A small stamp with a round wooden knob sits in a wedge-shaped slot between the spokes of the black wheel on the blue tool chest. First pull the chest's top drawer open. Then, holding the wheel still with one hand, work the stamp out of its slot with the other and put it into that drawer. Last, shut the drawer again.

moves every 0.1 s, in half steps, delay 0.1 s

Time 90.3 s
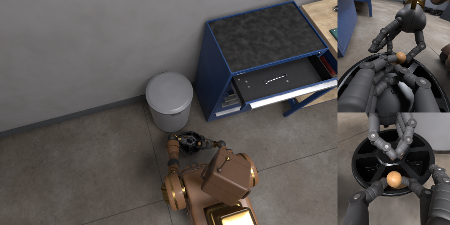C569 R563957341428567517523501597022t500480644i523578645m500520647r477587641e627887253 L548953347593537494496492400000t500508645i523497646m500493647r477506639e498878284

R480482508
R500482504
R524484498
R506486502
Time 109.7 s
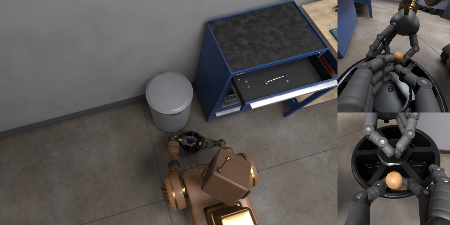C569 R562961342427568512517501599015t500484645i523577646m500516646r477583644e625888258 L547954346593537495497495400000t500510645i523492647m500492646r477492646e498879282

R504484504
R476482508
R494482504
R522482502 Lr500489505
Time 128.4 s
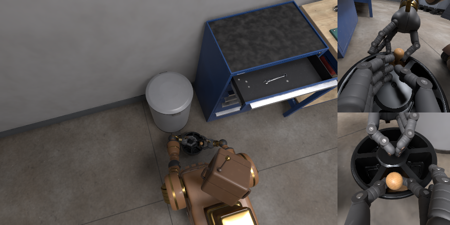C569 R564959341427567512516500599015t500485644i523577646m500517647r477583644e627888257 L547953347593537496497495400000t500510645i523492647m500492646r477493646e498879281

R526488500
R506488500 Lr500490504
R478486504
R498486502
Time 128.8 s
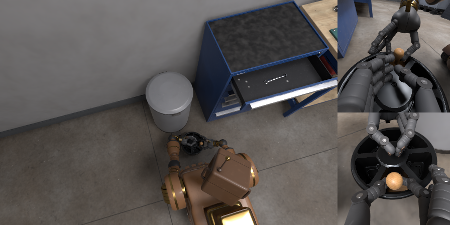C569 R564959341427567512516500599014t500485644i523577646m500517647r477583644e627888257 L547953346593537496497495400000t500510645i523492647m500492646r477493646e498879282

R526488500
R506488500
R478486504
R498486502
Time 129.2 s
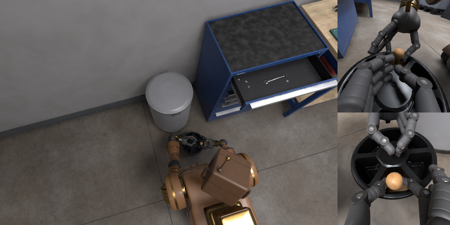C569 R564959341427567512516500599014t500485644i523577646m500517647r477583644e627888257 L547953346593537496497495400000t500510645i523492647m500492646r477493646e498879281

R526488500 Lr500489504
R506490500
R478486504
R500486502
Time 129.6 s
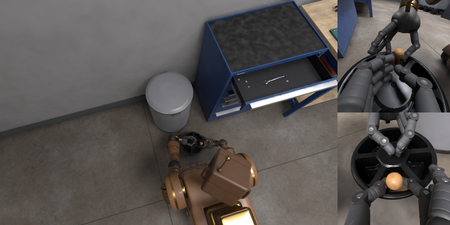C569 R564959341427567512516500599014t500485644i523577646m500517647r477583644e627888257 L547953346593537496497495400000t500510645i523492647m500492646r477492646e498879281

R528488500
R506490500
R478486504
R500486500 Lr500491504
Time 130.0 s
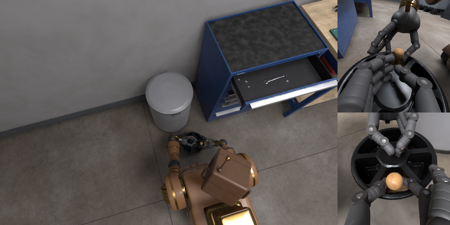C569 R564959341427567512516500599014t500485644i523577646m500517647r477583644e627888257 L547953346593537496497495400000t500510645i523492647m500492646r477492646e498879281

R528488498
R508490500
R478486504
R498486502
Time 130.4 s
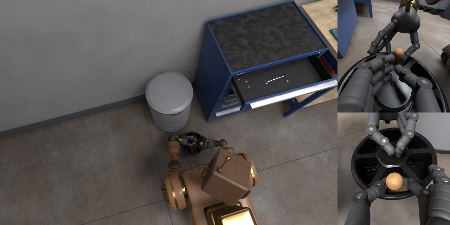C569 R564959341427567512516500599014t500485644i523577646m500517646r477583644e627888257 L547953346593537496497495400000t500510645i523492647m500492646r477492646e498879282

R528488498
R508490500
R480486504
R498486502 Lr500491503
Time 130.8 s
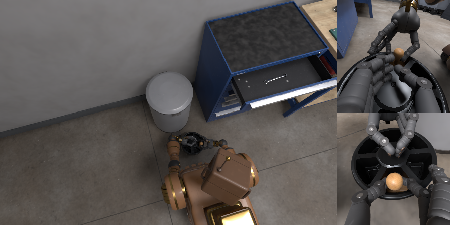C569 R565959341427567512516500599014t500485644i523577646m500516646r477583644e627888257 L547953346593537496497495400000t500510645i523492647m500492646r477492647e498879282

R528488498
R508490500
R480486504
R500486502 Lr500492503
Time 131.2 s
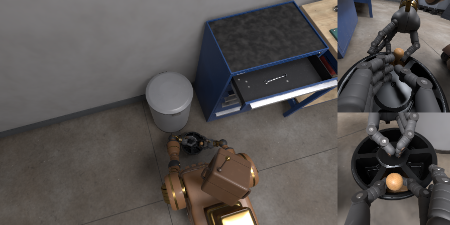C569 R564959341427567512516500599014t500485644i523577646m500516646r477583644e627888257 L547953346593537496497495400000t500510645i523492647m500492646r477492646e499879282

R528488498 Lr500491504
R508490500
R480486504
R500486502
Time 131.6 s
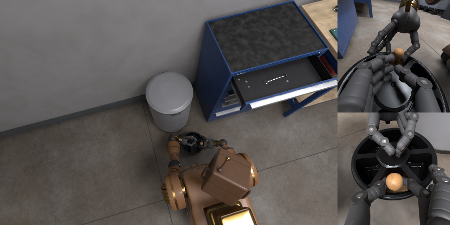C569 R565959341427567512516500599014t500485644i523577646m500516646r477583644e627888257 L547953346593537496497495400000t500510645i523492647m500492646r477492646e499879282

R528490498
R508490500 Lr500492504
R480486504
R500486502
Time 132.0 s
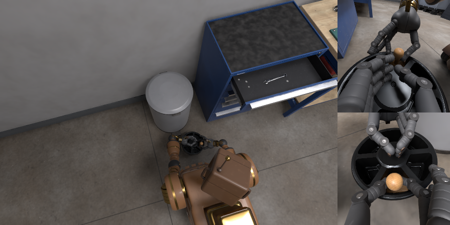C569 R565959341427567512516500599014t500485644i523577646m500516646r477583644e627888257 L547953346593537496497495400000t500510645i523492647m500492646r477492647e498879282

R528488498
R508490500
R480486504
R498486502 Lr500493502
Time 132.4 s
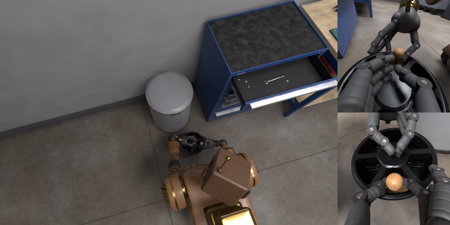C569 R565959341427567512516500599014t500485644i523577646m500516646r477583644e627888257 L547953346593537496497495400000t500510645i523492647m500492646r477492647e498879282

R528488498
R508490500
R480488504
R500486502
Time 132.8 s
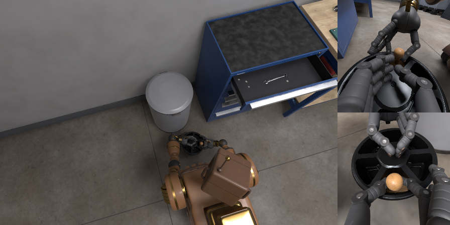C569 R564959341427567512516500599014t500485644i523577646m500516646r477583644e627888257 L547953346593537496497495400000t500510645i523492647m500492646r477492646e498879282

R528488498
R508490500
R480488504
R500486502
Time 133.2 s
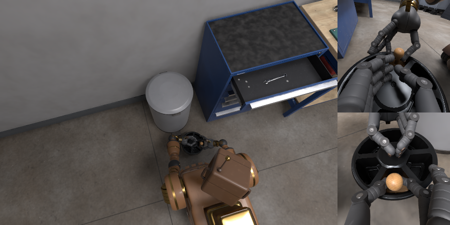C569 R564959341427567512516500599014t500485644i523577646m500516646r477583644e627888257 L547953346593537496497495400000t500510645i523492647m500492646r477492646e498879282

R528488498 Lr500493504
R508490500
R480488504
R500486502
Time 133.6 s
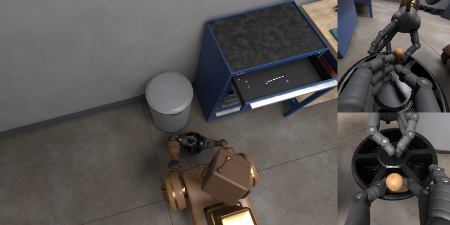C569 R564959341427567512516500599013t500485644i523577646m500516646r477583644e627888257 L547953346593537496497495400000t500510645i523492647m500492646r477492647e498879282

R528488500
R508490502
R480486504
R500486500 Lr500494502
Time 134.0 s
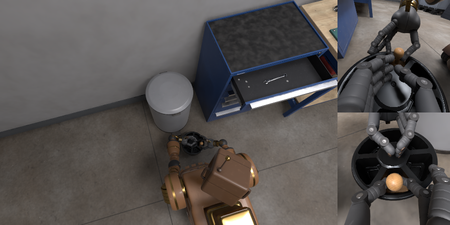C569 R565959341427567512516500599013t500485644i523577646m500516646r477583644e627888257 L547953346593537496497495400000t500510645i523492647m500492646r477492647e498879282

R530488498
R522490498
R500488502
R494486502
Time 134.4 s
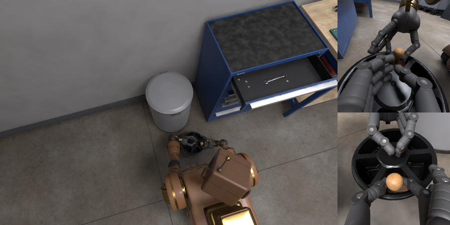C569 R566959341427567512516500599014t500485644i523577646m500516647r477583644e629887257 L548953346593536495497495400000t500510645i523492647m500492646r477491647e499879282

hold
Lr500494502
hold
R502492502
R504498502
R498520502t500522489m500465480r500505497
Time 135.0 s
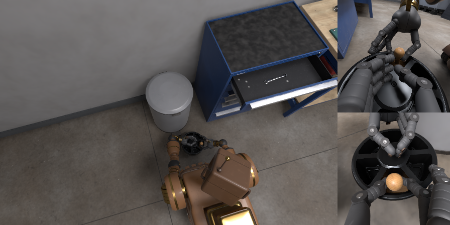C569 R566959341427567512516500599014t500485644i523577646m500516647r477583644e628888257 L548953346593537495497495400000t500510645i523492647m500492646r477491646e499879282

Rt500508497m500487495r500502499
Rt500499501m500504502r500500501 Lr500496502
R510506496t500495501m500508502r500499501
Rt500495500m500509501 Lr500497502
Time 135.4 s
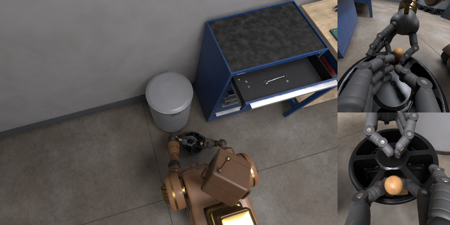C569 R564960342426566513516499599010t500485644i523577646m500513646r477584643e627888258 L548954346593537495497495400000t500510645i523492647m500492646r477490647e499879282

Rt500495500m500508501
Rt500491500i500512493m500508500r500509494
Rt500493500i500514492r500513491 Lr500497502
Ri500514492r500511493
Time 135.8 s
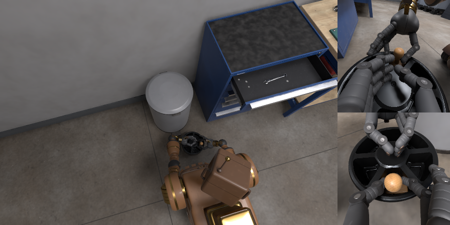C569 R565961342427567513516500599027t500478645i523582643m500522647r477587641e627888258 L548954346593537495497495400000t500510645i523492647m500492646r477491647e499879282

Ri500513491r500509493 Lr500497502
Ri500511492r500507494
Ri500509493r500507494
Ri500506495r500507494
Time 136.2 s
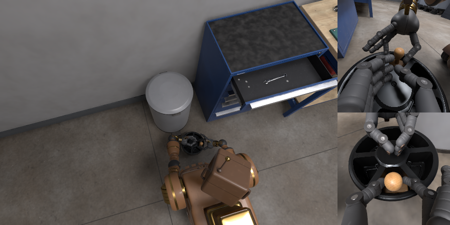C569 R565961342427567512516500599032t500475644i523598633m500525646r477597634e627888258 L548954346593537495497495400000t500510645i523492647m500492646r477492647e499879282

Rr500504496
Rr500502498
Rt500499501r500501499
R504496500t500498501
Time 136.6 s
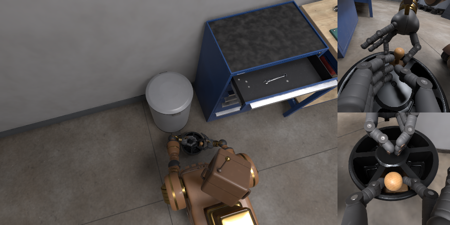C569 R565961342427567512516500599032t500475644i523602629m500525646r477602630e627888258 L548954346593537495497495400000t500510645i523492647m500492646r477492647e499879282

R506490500498498500500
R508486498t500499500
R508486498500498500500
hold
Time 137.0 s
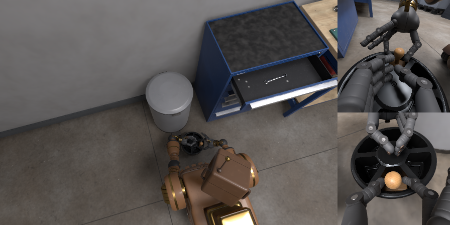C569 R567959341427567511515500599033t500473645i523602629m500525646r477603629e630887258 L548954346593537495497495400000t500510645i523492647m500492646r477492647e499879282

hold
hold
hold
R498500502t500504500m500496500
Rt500505500
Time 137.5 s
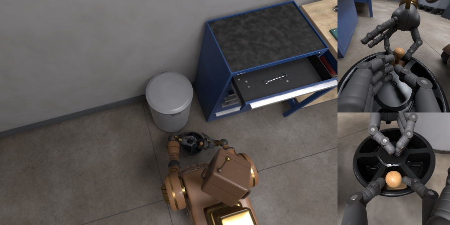C569 R567958341427567511515500599031t500475645i523602629m500523646r477603629e630887258 L548954346593537495497495400000t500510645i523492647m500492646r477492647e499879282

Rt500505500m500496500
Rt500505500m500496500
Rt500505500m500496500
Rt500499500m500496500
Rt500505498m500493498
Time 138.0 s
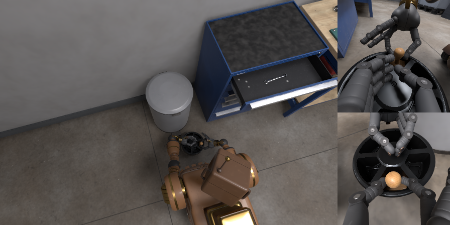C569 R567958341427567511515500599023t500478645i523602629m500519647r477603629e629887258 L548954346593537495497495400000t500510645i523492647m500492646r477492647e499879282

Rt500515494i500496504m500478491r500496504 Lr500496501
Rt500526488i500494505m500465481r500494505
Rt500528486i500494505m500461476r500494505
Rt500529485i500494505m500460475r500494505
Rt500530485i500494505m500458473r500494505
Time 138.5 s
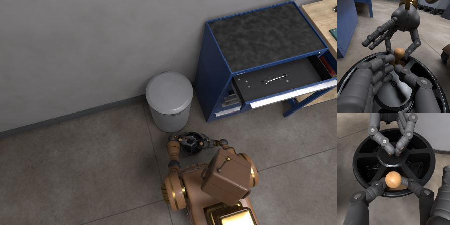C569 R567958341427567511515500599019t500481644i523596634m500517646r477597634e629887258 L548954346593537495497495400000t500510645i523492647m500492646r477492646e499879282

R502498500i500493505m500457472r500493505
Ri500494504 Lr500497502
hold
Ri500495503r500496503
R502492500i500495503r500495503
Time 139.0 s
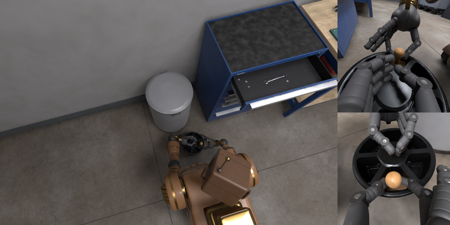C569 R567958341427567511515500599018t500481644i523589640m500517646r477589640e629887258 L548954346593537495497495400000t500510645i523492647m500492646r477492646e499879282

R502488500 L496518492r500497503
R502482502i500496502r500499500 L496520490
R504478502r500499500 Lr500496503
R516478500t500530484i500497501r500498501
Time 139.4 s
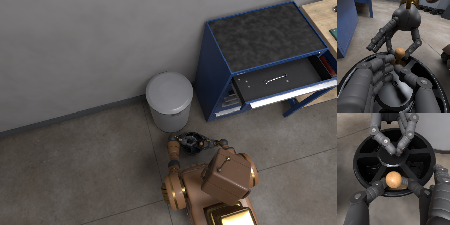C569 R567958341427568511515501599019t500481644i523583643m500518646r477585642e629887257 L548954346593537495497495400000t500510645i523492647m500492646r477494646e499879282

R522478500i500497501r500496502 Lr500494503
R496478506 Lr500493502
R470480510i500496502r500497501 Lr500493502
R494480508 Lr500492503
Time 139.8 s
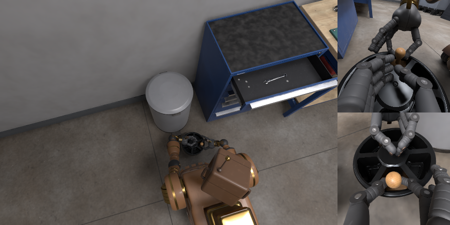C569 R566958340427568510515501599019t500481645i523580644m500517646r477581644e629887257 L548954346593537495497495400000t500510645i523492647m500492646r477495645e498879282

R524480504r500497501 Lr500490504
R504482506
R474480510 Lr500490503
R496478508 Lr500490504
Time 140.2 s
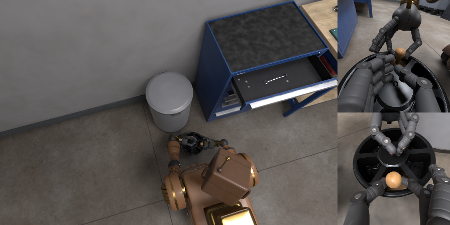C569 R566958340427568510515501599019t500481645i523577646m500518646r477579645e629887257 L548954346593537495497495400000t500510645i523492647m500492646r477495645e498879282

R524480504 Lr500488505
R504482506
R480466508
R500466506 Lr500488505
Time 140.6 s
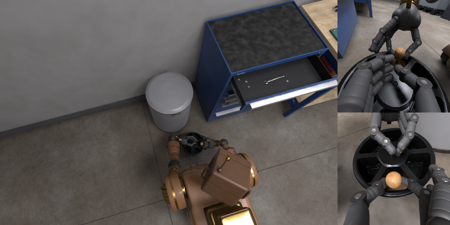C569 R566957341427568511515500599019t500481645i523577646m500518647r477579645e629887257 L548953346593536495497495400000t500510645i523492647m500492646r477495645e499879282

R528474502
R506478506 Lr500485506
R476474510
R496474506 Lr500485505
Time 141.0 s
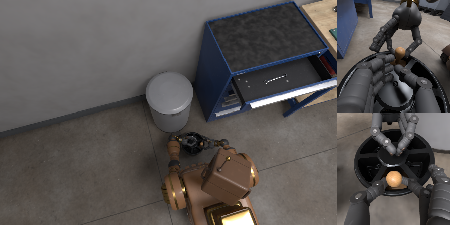C569 R567956340428568510515501599020t500482644i523577646m500519647r477579645e630887257 L548953347593536495497495400000t500510645i523492647m500492646r477495645e498879282

R524478502 Lr500484506
R504480506 Lr500483507
R476476510
R496476506 Lr500483506
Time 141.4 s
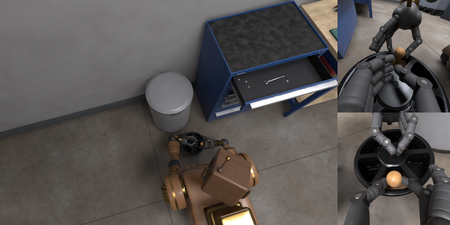C569 R567956341428568510515501599020t500482644i523577646m500519648r477579645e630887257 L548953346593536495497495400000t500510645i523492647m500492646r477495645e499879282

R524480502
R502480506 Lr500481506
R474476508 Lr500482506
R496476506 Lr500481506
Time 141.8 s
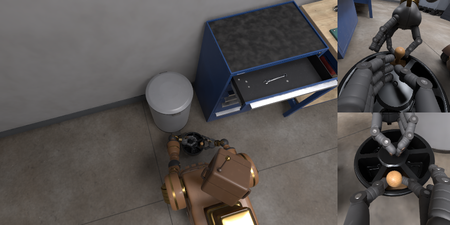C569 R567956341428568511515501599020t500482644i523577646m500519648r477579645e630887257 L548953347593536495497495400000t500510645i523492647m500492646r477494645e498879282

R524480502
R504480504 Lr500480507
R476476508 Lr500480506
R496476506
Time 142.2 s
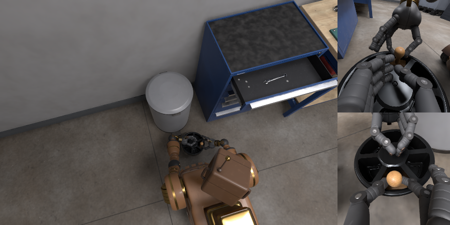C569 R567956341428568511515501599020t500482644i523577646m500520648r477579645e630887257 L548953346593536495497495400000t500510645i523492647m500492646r477494646e499879282

R524480502 L498528488
R502480504 Lr500479507
R474476508 Lr500479506
R496476504
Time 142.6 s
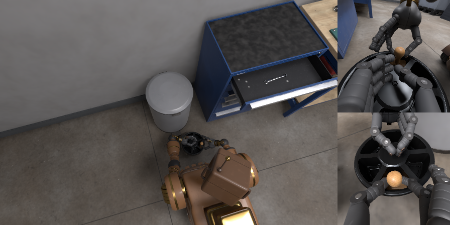C569 R567956341428568511515501599020t500482644i523577646m500520648r477579645e630887257 L548953347593536495497495400000t500510645i523492647m500492646r477494646e498879282

R524480502
R500484500500500500500 L498500500500500500500r500477507
hold
R498484498
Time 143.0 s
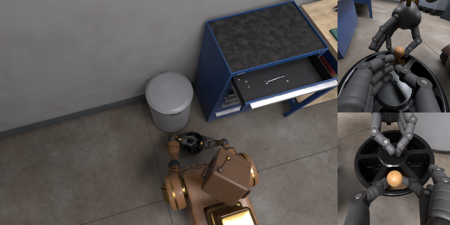C569 R567954341428568511516501599019t500483644i523577646m500520648r477579645e630887256 L547952347593536495497495400000t500510645i523492647m500492646r477487649e498879281

Lr500484504
Lr500485503
Lr500487503
R504494500500498502500 L498506498r500488503
R506498500502496502500 L496504496r500489503
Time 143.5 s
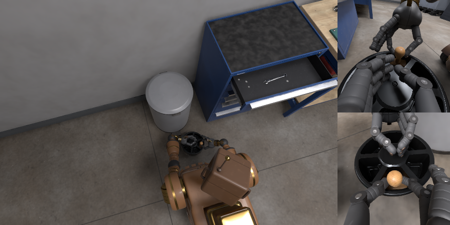C569 R567955341428568511516501599019t500483644i523577646m500520648r477579645e630887256 L547952347593536495497495400000t500510645i523492647m500492646r477486649e499879281

R506500500502496502500 L496502492498496500500r500490502
R506500500502496504500 L498502486498494496500r500494501
L500502480498494494500r500499500
L502502480498494494500r500504499
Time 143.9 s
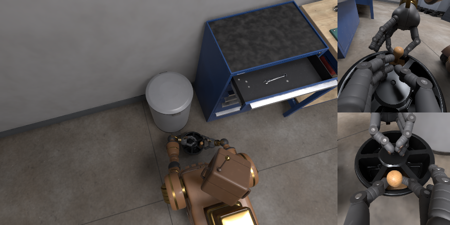C569 R568956341426567510513500599019t500483644i523577646m500520648r477579645e631887257 L547952345594534497499494400000t500510645i523492647m500492646r477478651e499882277

R502496500 L504506486r500507498
L504510494r500509497
L502514496r500510497
L502516496498500500500r500511497
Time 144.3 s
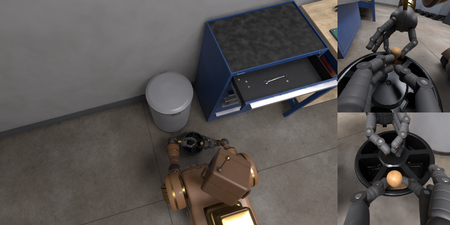C569 R568956341426567510513500599019t500483644i523577646m500520648r477579645e631887257 L548953343595532500501494400000t500510645i523492647m500492646r477482649e499882276

L502520494r500511497
L502520492r500511496
L500520490r500511496
Lr500511497
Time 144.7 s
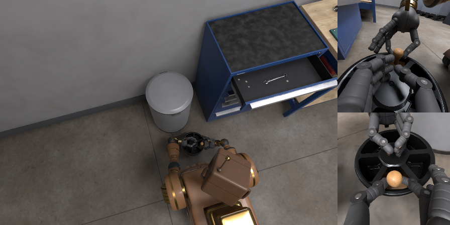C569 R569957340426567510513500599019t500483644i523577646m500519648r477579645e631887257 L548953344595531500502495400000t500510645i523492647m500492646r477488647e498881279

hold
L498516486r500511497
hold
Lr500511496
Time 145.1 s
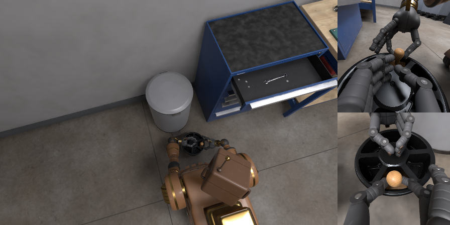C569 R568957340426567510513500599019t500482644i523577646m500519648r477579645e631887257 L548953345595531500502496400000t500510645i523492647m500492646r477490647e498881279

R500486506
R512486504 Lr500511496
R514486504 Lr500511496
R488486508
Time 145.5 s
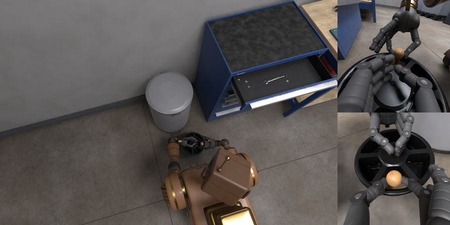C569 R570957340426567510513500599019t500482644i523577646m500519648r477579645e633887257 L549954344595531500502495400000t500510645i523492647m500492646r477492647e499881279

R468484510500500500500 Lr500509496
R494484506
R524488502 Lr500504499
R502488504 Lr500501500
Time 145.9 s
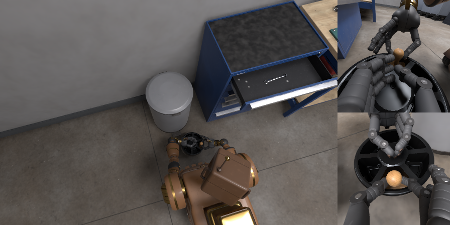C569 R569957340426567509513501599019t500482644i523577646m500519648r477579645e632887257 L549954344595531500501494400000t500510645i523492647m500492646r477498644e499881279

R476486508 Lr500500501
R498486506 Lr500498502
R526488502 Lr500495503
R502488504 Lr500493504
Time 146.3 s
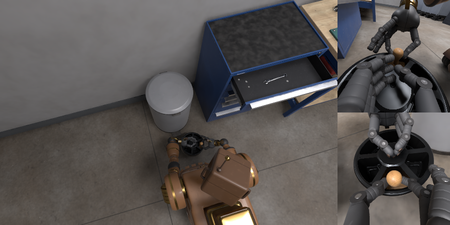C569 R569957340426567509513500599019t500482644i523577646m500519648r477579645e632887258 L549954344595531499501494400000t500510645i523492647m500492646r477499644e499881279

R474486506 Lr500493503
R498484504 Lr500491504
R524488502 Lr500489505
R500488504 Lr500487506
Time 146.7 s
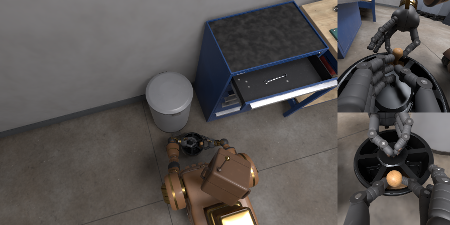C569 R569957341426567509513500599019t500483644i523577646m500519648r477579645e632887258 L549954344595531499501494400000t500510645i523492647m500492646r477498644e499881279

R474486506 Lr500487505
R498484502 Lr500486506
R524488500 Lr500484507
R500488502 Lr500483507
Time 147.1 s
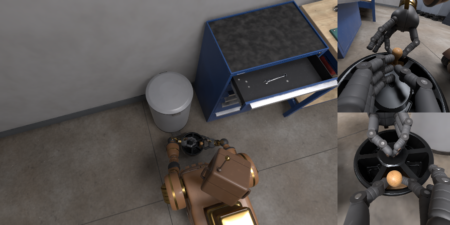C569 R569957341427567509513500599019t500483644i523577646m500520648r477579645e632887258 L549954343595531499501493400000t500510645i523492647m500492646r477496645e499881278

R474484504 L496514494r500484506
R498484502 Lr500483506
R524488500 Lr500481507
R500488502 Lr500480507
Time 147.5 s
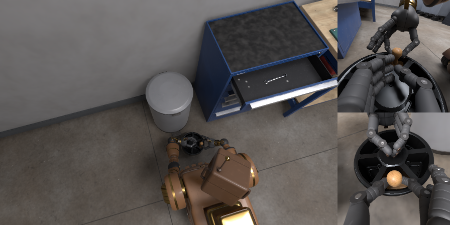C569 R569957341427567510513500599019t500483644i523577646m500520648r477579645e632887258 L549954343595531499501493400000t500510645i523492647m500492646r477495645e499881278

R474484504 Lr500480506
R496484502
R522488498 Lr500478507
R498488500
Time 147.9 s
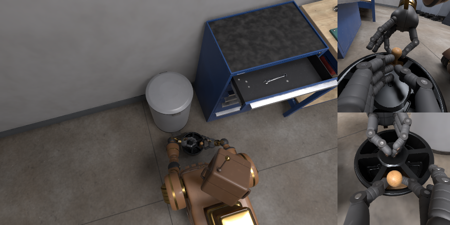C569 R569957341427567510513500599019t500483644i523577646m500520648r477579645e632887258 L549954343595531499501493400000t500510645i523492647m500492646r477494645e499881278

R474484504 Lr500479507
R498484502 Lr500478507
R522486498 Lr500477508
R498486500 Lr500477507
